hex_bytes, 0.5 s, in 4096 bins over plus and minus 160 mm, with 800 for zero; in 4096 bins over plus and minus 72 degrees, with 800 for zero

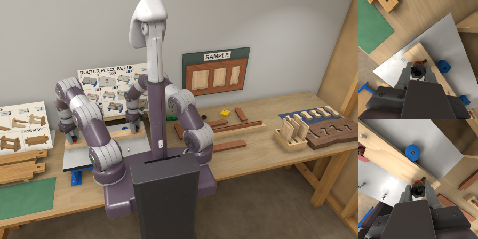R -244 955 1187, 0 100 1, 45 -1 90, 35. L -571 955 1095, 0 100 0, 50 -1 86, 36. Base. Camera 1173, 0 60 80, 100 -1 0

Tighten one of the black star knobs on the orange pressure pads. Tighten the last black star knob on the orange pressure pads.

7FD8027F97F5803E69B7F8057F9802801807E76B7F800800800
